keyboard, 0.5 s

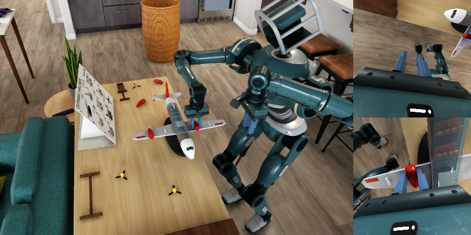R 102 950 1092, 2 100 0, -97 2 -25, 26. L 263 692 786, -1 100 0, -25 0 97, 29. Base. Camera 1069, 0 64 77, 100 -1 0

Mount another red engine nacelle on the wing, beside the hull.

R> f4 x11
